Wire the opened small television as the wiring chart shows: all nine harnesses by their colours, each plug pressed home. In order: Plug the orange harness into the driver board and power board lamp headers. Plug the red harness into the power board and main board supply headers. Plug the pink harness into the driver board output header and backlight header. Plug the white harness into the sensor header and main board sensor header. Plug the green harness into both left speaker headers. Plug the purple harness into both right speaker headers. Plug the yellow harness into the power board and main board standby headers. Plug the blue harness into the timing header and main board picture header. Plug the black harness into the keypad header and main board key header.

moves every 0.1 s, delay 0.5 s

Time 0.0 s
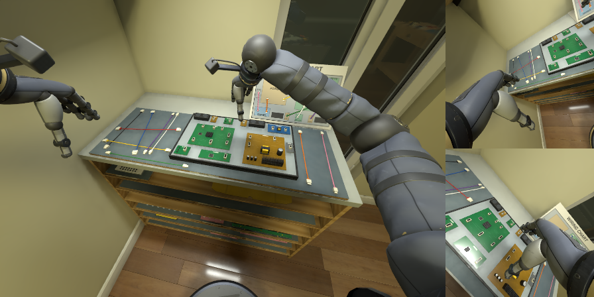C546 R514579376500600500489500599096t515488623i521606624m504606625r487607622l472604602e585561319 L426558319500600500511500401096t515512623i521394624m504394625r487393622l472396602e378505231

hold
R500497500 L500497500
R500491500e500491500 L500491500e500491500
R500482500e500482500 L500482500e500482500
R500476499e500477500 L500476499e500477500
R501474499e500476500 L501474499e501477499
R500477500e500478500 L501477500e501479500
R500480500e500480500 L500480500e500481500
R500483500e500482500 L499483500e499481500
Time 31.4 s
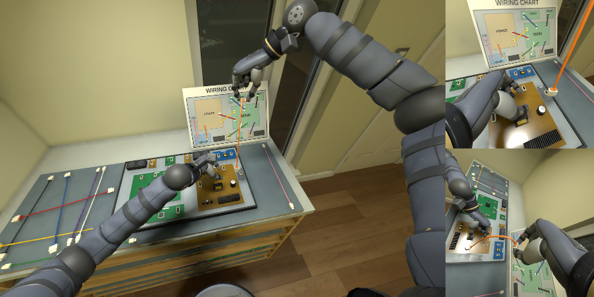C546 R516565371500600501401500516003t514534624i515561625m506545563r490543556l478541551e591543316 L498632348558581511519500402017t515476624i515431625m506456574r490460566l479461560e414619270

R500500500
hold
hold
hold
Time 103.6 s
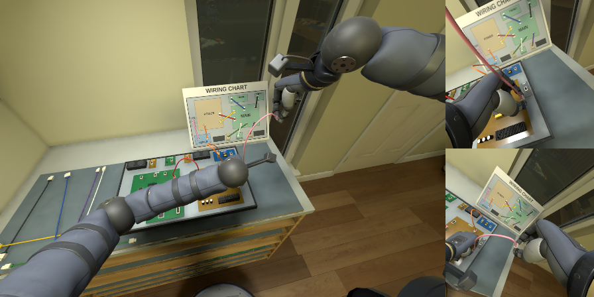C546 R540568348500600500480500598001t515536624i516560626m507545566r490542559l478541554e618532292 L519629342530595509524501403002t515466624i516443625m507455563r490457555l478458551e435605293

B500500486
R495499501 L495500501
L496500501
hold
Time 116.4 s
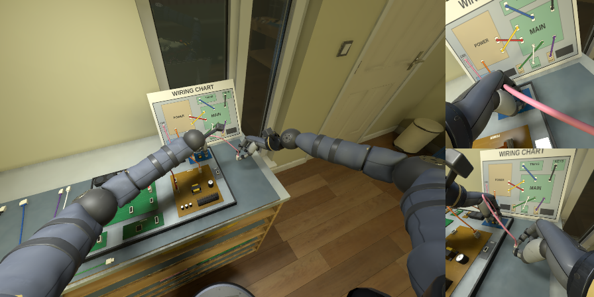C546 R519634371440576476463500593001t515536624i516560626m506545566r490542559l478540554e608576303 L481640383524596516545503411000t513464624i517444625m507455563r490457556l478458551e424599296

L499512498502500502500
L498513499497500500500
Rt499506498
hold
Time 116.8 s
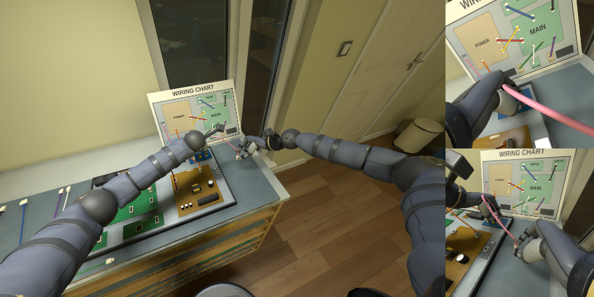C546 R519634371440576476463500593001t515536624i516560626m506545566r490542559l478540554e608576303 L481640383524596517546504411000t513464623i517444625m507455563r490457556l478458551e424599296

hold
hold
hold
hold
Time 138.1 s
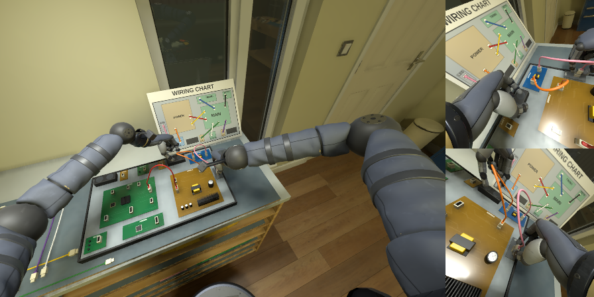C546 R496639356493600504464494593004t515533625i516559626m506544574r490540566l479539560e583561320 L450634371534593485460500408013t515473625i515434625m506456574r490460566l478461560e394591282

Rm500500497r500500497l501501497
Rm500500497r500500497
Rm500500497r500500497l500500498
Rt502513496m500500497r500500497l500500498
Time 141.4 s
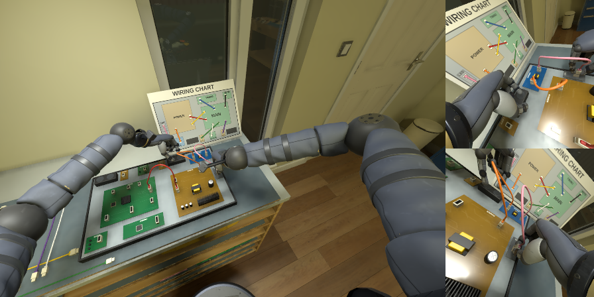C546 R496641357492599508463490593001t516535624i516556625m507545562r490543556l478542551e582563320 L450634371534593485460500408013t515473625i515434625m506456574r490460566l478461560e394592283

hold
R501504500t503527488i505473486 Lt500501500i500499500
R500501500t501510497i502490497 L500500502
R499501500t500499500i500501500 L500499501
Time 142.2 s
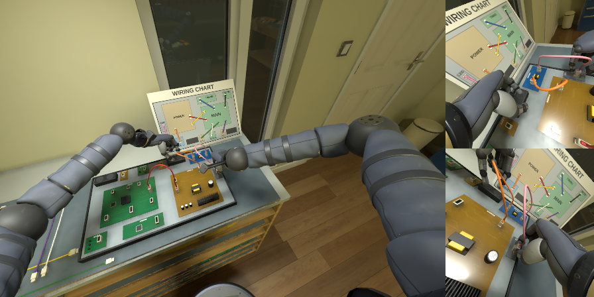C546 R496641357493600505463493593002t516534624i517557626m507545562r490543556l478542551e582562320 L450633371534593485460500408014t515474625i515433625m506456574r490460566l478461560e394591282

R511473503501499498500t500496500m500499504r500499504l500499503e510479498 L500496500
R510464504503497496500i500504500m500499507r500498507l501498505e509473497 L500496500e498495502
R507458502504496494500i499501500r500499504l500500503e506469497 L500496499e498495501
R504453501505495493500m500500503r500501503l500500503e504465496 L500496500500501499500
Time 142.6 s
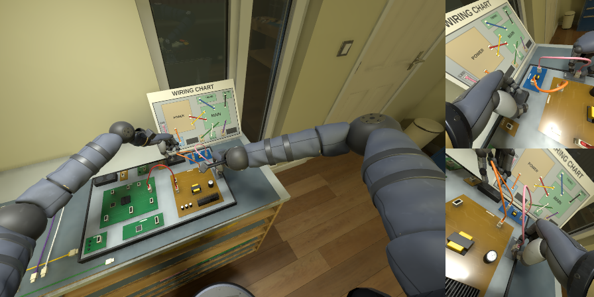C546 R497639357493600505463493593007t515531624i516560626m507545562r490543556l478542551e583560319 L450632371534593485460500408014t515474625i515433625m506456574r490460566l478461560e394591282

R503452500505495493500m499500505r500499504l500499503e502466495 L500497499
R503455501504496494500t500505499i501496499m499500503r500499502l501499502e502469494 L500496500
R503462501503497495500t500501500i500499500m500500503r500499502l501500502 L500497500499500499500
R502474501502497496500t500502500i500498500m500500501l501500500 L500498500
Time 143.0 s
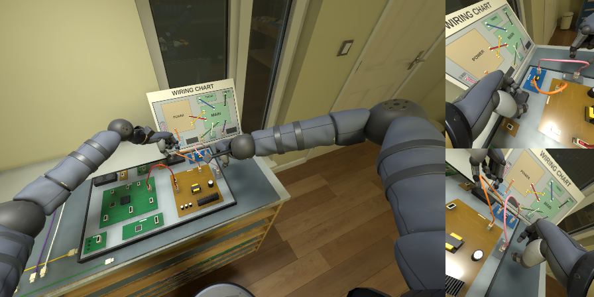C546 R501624359498600508459492591013t515527624i516566625m507543570r490541562l478540556e587549318 L450630371535592484459500409014t515474625i515433625m506456574r490460566l478461560e393589283

R501484501502498497500t500505499i500494499m500500498r500500498l500500498
R501493501t500498500i500502500m500501500r500500501l500500501
R500498500t499498501i499503501m500500501r500500501l500500501
L500500500
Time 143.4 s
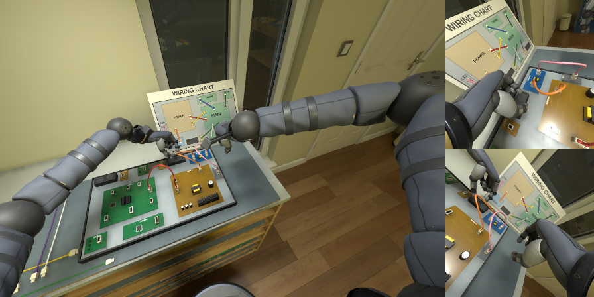C546 R503605359507599515453490588010t515529624i516564625m506543573r490540565l479539559e588536316 L450629371536592483458500409014t515474625i515433625m506456574r490460566l478461560e393589283

hold
hold
B500500505
B500500514
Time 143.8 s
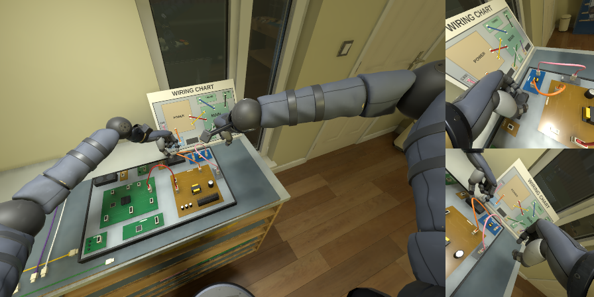C546 R503601360509598517451489587012t515528624i515566626m506543574r490540566l479539559e588533315 L450629371537591483458500409014t515474625i515433625m506456574r490460566l478461560e393589283

B500500525
R498499499 B500500534
L498500499 B500500543
R498500500 L498500499 B500500552
R499500500 B500500559
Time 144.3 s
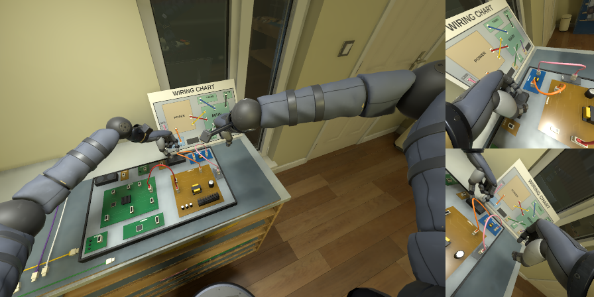C546 R503601360509598517451489587011t515528625i515566626m506543574r490540566l479539559e588533314 L450629371536592483458499409014t515474625i515433625m506456574r490460566l478461560e394589284

B500500565
L499500499 B500500570
R499500499 B500500575
B500500578
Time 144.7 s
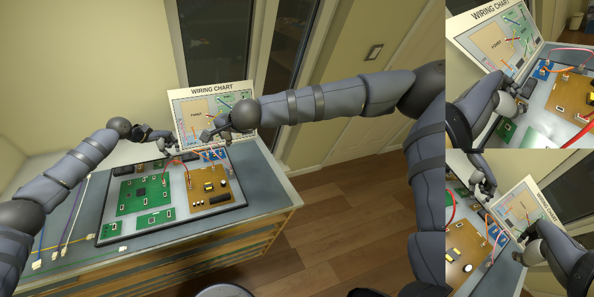C546 R503601360509598517451489587011t515528625i515566626m506543574r490540566l479539559e588533315 L450629371536592483458499409014t515474625i515433625m506456574r490460566l478461560e393589283

B500500580
B500500581
B500500580
B500500578
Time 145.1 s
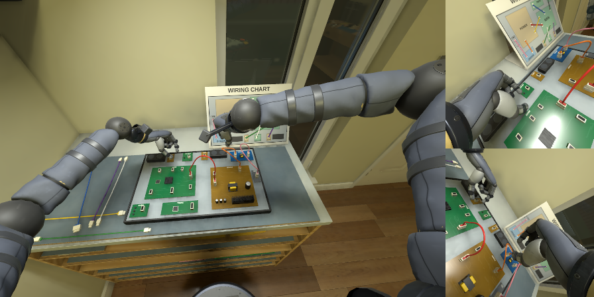C546 R503601360509598517451490587011t515528625i515566626m506543574r490540566l479539559e587533315 L450629370536592483458499409014t515474625i515433625m506456574r490460566l478461560e393589283

B500500575
B500500570
B500500564
B500500558
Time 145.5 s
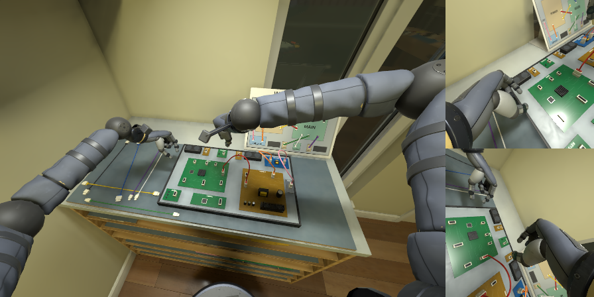C546 R503601360509598517451490587011t515528625i515566626m506543574r490540566l479539559e588533315 L450629370537591483458499409014t515474625i515433625m506456574r490460566l478461560e393589283

B500500551
R501499500 B500500542
L501500501 B500500532
R502500500 L502500501 B500500523
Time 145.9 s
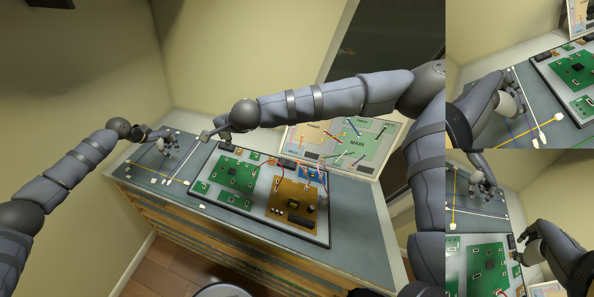C546 R503601360509598517451490587011t515528625i515566626m506543574r490540566l479539559e588533315 L450629371537591483458500409014t515474625i515433625m506456574r490460566l478461560e393589283

B500500513
R503500500 L502499500
R502500500
hold
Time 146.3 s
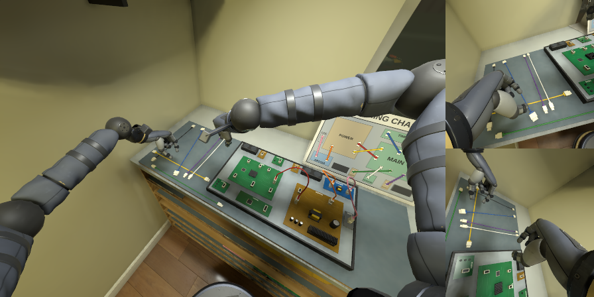C546 R503601360509598517451490587011t515528625i515566626m506543574r490540566l479539559e588533315 L450629371537591483458500409014t515474625i515433625m506456574r490460566l478461560e394589283

hold
hold
R500503503501499499500 L501501500
R502507508502498497500 L503502501500501499500
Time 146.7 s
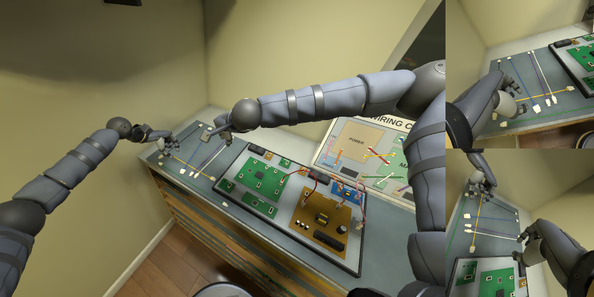C546 R504601360509598517451489587011t515528625i515566626m506543574r490540566l479539559e588533315 L450629371537591483458500409014t515474625i515433625m506456574r490460566l478461560e393589283

R503513515504497494500 L505504501499502498500
R504519523506495492500 L507506502498502498500
R505525528507493490500 L509507503498503497500
R505528531508492489500e487511507 L510508503499503496500
R506529532508492489500e483513508 L510509503498503496500
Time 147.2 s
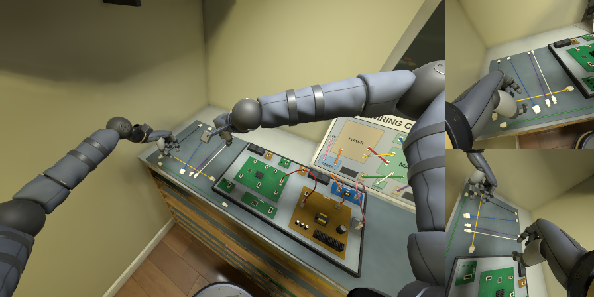C546 R504602361510598518450489586011t515528625i515566626m506543574r490540566l479539559e588534316 L451629371537591483458500409014t515474625i515433625m506456574r490460566l478461560e394589284

R506529532509492489500e486516507 L510509503498503497500
R506529532509492489500e484517507 L510508503498504497500
R506529532509492489500 L510508502498504497500
R506529533509492488500 L510508503498503496500
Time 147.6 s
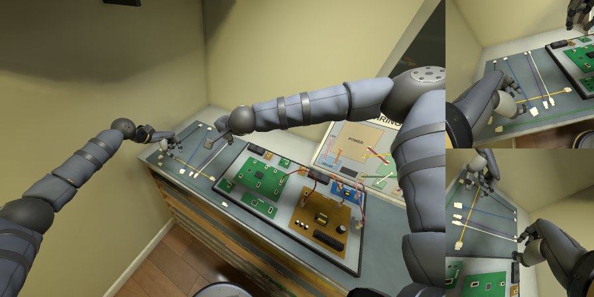C546 R506611371521594527442489581011t515528625i515566626m506543574r490540566l479539559e582539318 L454632372539589479454499411014t515474625i515433625m506456574r490460566l478461560e398591286

R506529532509492488500e486530505 L510509503499503496500
R506529532509492489500 L510509503498503496500
R507530531509492489500 L511508503498503497500
R506527529508492490500e486531500 L510507503499503497500
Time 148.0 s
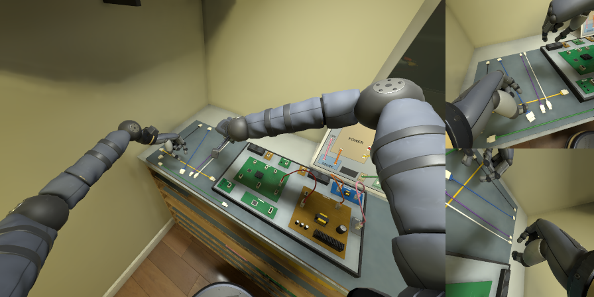C546 R509623386532585542431491572011t515528625i515566626m506543574r490540566l479539559e575546322 L458635373543587474450499414014t515474625i515433625m506456574r490460566l478461560e404593290

R505522525507494491500e489532498 L508506502499503498500
R504515517505496494500e494525497 L505504501499502498500
R502509510503497497500e495514498 L504502500
R501504504
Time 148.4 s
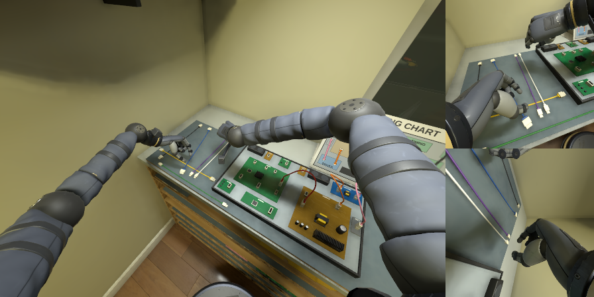C546 R512636401540572556422495562011t515528625i515566626m506543574r490540566l479539559e568559323 L463639374547583469446500416014t515474625i515433625m506456574r490460566l478461560e411594293

hold
hold
R500500500
hold
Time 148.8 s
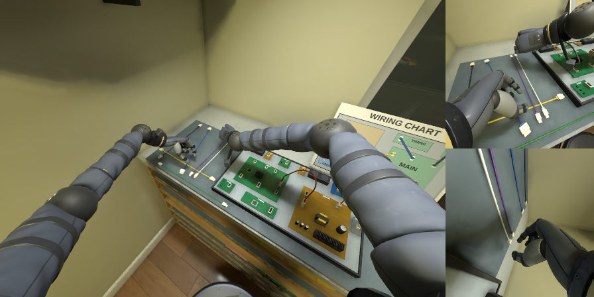C546 R514644411543562565416500555011t515528625i515566626m506543574r490540566l479539559e564569322 L466642375548581467443500418014t515474625i515433625m506456574r490460566l478461560e415594295

hold
hold
hold
hold
R499500500 L499500500
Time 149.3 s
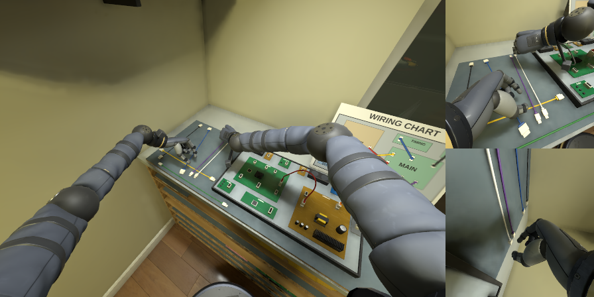C546 R514645411543562566416500555011t515528625i515566626m506543574r490540566l479539559e564569322 L466642375548581467443500418014t515474625i515433625m506456574r490460566l478461560e415594295

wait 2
R500499500
hold
R496503500501501499500
R489510500501503499500e486517498
R487515500500504500500e484523496
R493515500500502500500e489517496
R499510500
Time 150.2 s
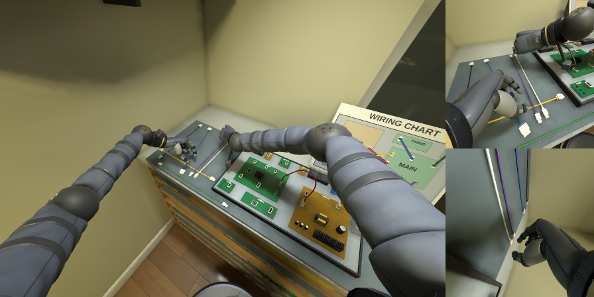C546 R514645411543562566416500555011t515528625i515566626m506543574r490540566l479539559e564569322 L466642375548581467443500418014t515474625i515433625m506456574r490460566l478461560e415594295

R501505500
R500502501
R498499502
R497499504
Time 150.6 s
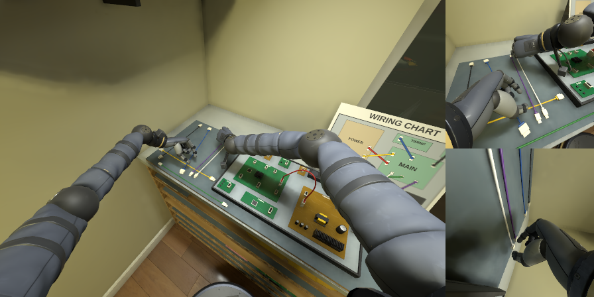C546 R510649411546562564419500558011t515528625i515566626m506543574r490540566l479539559e558576321 L466642375548581467443500418014t515474625i515433625m506456574r490460566l478461560e415594295

R496499506
R497500506
R501500506
R504499507
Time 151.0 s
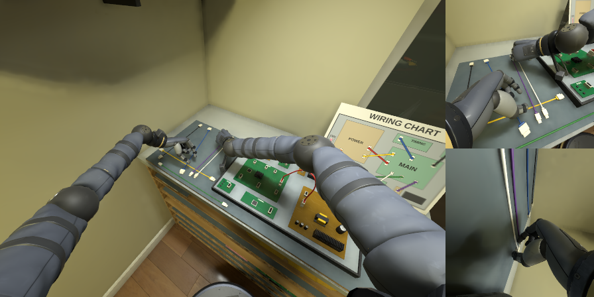C546 R510651412546561564418500558011t514528625i515566626m506543574r490540566l479539559e557577321 L466642375548581467443500418014t515474625i515433625m506456574r490460566l478461560e415594295

R505499507
R506500506
R506500506
R506500506
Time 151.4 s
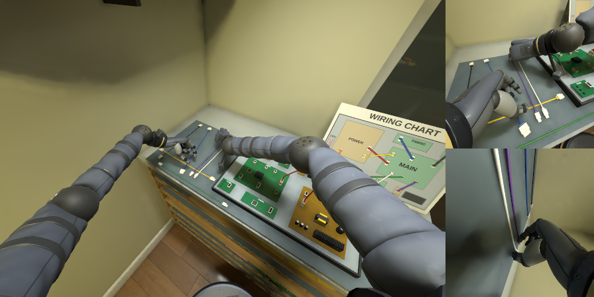C546 R509651415546561564418500558011t514528625i515566626m506543574r490540566l479539559e554578320 L466642375548581467443500418014t515474625i515433625m506456574r490460566l478461560e415594295

R505501505
R504502502
R502502500
hold
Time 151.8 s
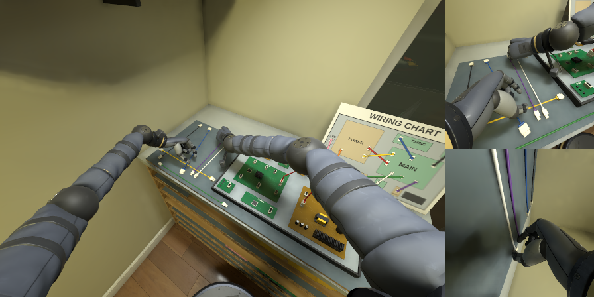C546 R512651417546561565418500558011t514528625i515566626m506543574r490540566l479539559e553579320 L466642375548581467443500418014t515474625i515433625m506456574r490460566l478461560e415594295

R500502500t501499500
Rt501505500i501494500
Rt501506500
Ri501493500
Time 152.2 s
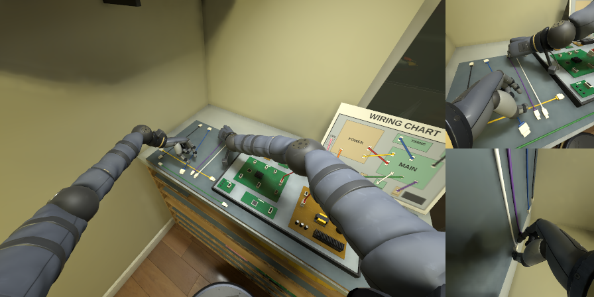C546 R513651419546561565418500558011t514528624i515566626m506543574r490540566l479539559e553579320 L466642375548581467443500418014t515474625i515433625m506456574r490460566l478461560e415594295

Rt500506500i501491499
Rt500505500i501490499
Rt500505500i501489499
Rt500502500
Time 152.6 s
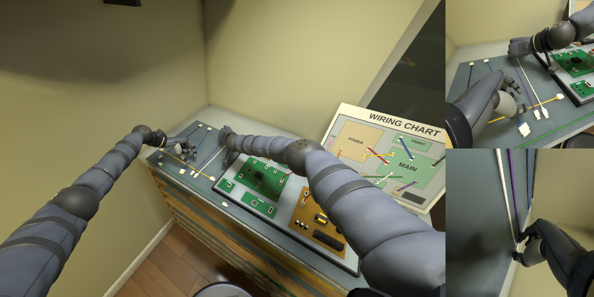C546 R513651419546561565418500558009t514530625i515565626m506543574r490540566l479539559e553580320 L466642375548581467443500418014t515474625i515433625m506456574r490460566l478461560e415594295

Rt501507497i502487496m500500499r500500499
Rt502515494i503481493m500500497r500500497l500500497
Rt502520492i504476490l501500497
Rm500500497r500500497
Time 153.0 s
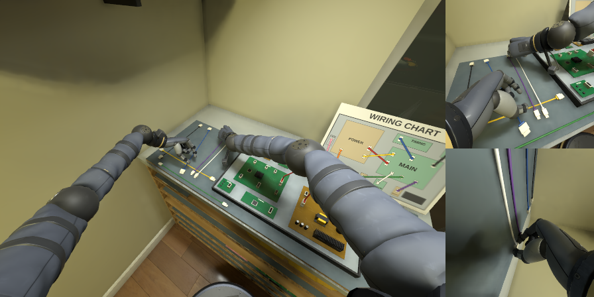C546 R513651419546561565418500558001t515536625i515562628m506543574r490540566l479539559e553580320 L466642375548581467443500418014t515474625i515433625m506456574r490460566l478461560e415594295

Ri504475490m500500497r500500497l501501498
Rm500500497r500500497l501500498
Rt503517494m500500497r500500497l500500498
Rt505515494m500500497r500500497l500500498
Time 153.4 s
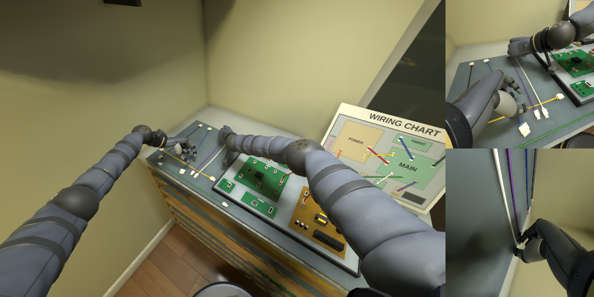C546 R513651419546561565418500558000t515538624i515560627m506543572r490540564l479539558e553580320 L466642375548581467443500418014t515474625i515433625m506456574r490460566l478461560e415594295

hold
Rt507515495m500500497r500501498l500501498
R500506495
R499503494497500501500t507515495i498474489m500501498r499501498
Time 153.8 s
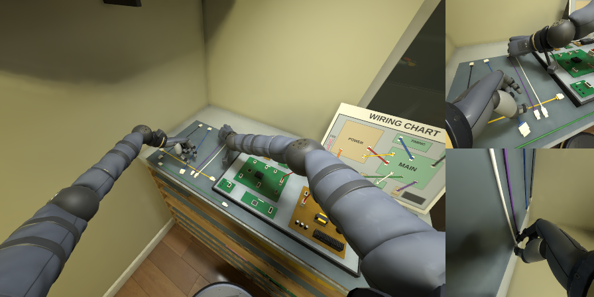C546 R513650420546560566418499558000t513540623i522560628m506543568r490540560l479539555e553579320 L466642375548581467443500418014t515474625i515433625m506456574r490460566l478461560e415594295

R498498492496501502500
R497489492496502502500t507518493m500501499r500501499l500501499
R495478492496503503500t506516494i500480492m500501499
R494473489495504504500t503511496i500486495r500501499l500501499e511474506 L499499499
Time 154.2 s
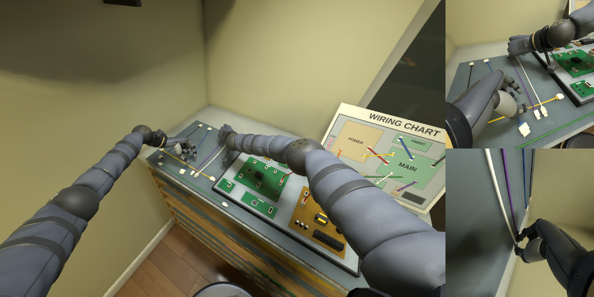C546 R513650420546560566419499558000t514540623i522560628m506543565r491541558l479540552e553579320 L466642375548581467443500418014t515474625i515433625m506456574r490460566l478461560e415594295

R493469486495505505500t500510497i502489496r499501499e511471506
R493466483495507505500t498512496i502488496e512470504
R492462479495509506500t498514495i502486495r500501500
R491458476496510506500t499516495i503484495
